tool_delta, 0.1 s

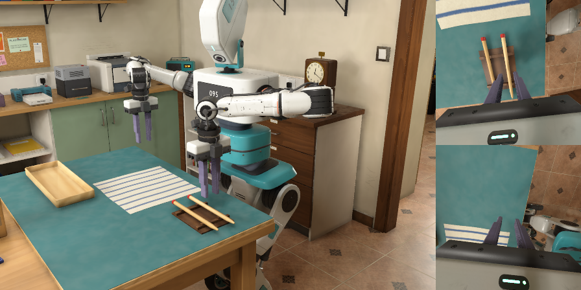R -311 520 1633, 0 100 0, 79 0 61, 36. L -31 539 1159, 0 100 0, 79 0 62, 30. Base. Camera 1414, 0 32 95, 100 1 0

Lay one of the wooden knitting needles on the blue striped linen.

R500500500500500500500 L500500505500500500500 B500500500
